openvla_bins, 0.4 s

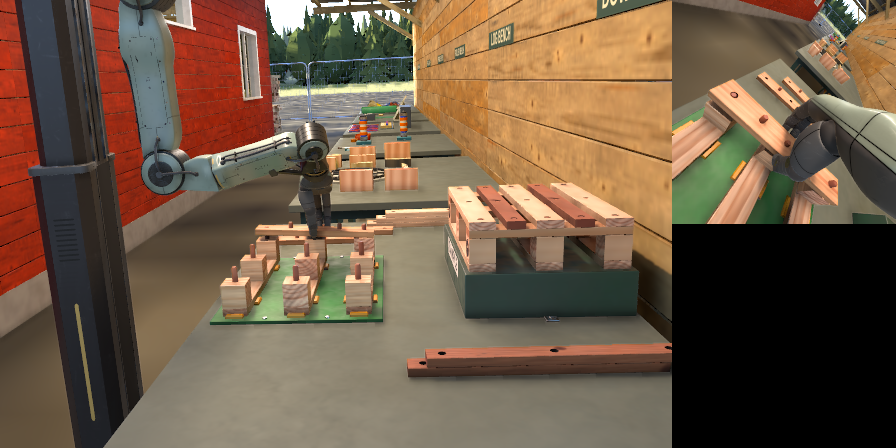R -57 13 1572, 9 97 23, -3 -23 97, 48, tips 20 37 147, 27 106 151, 5 103 150, -17 101 146. Base. Camera 459, -5 -97 -22

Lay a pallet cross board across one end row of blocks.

125 108 127 128 128 130 102 128 128 128 128 128 128 128 128 128 128 127 128 128 128 128
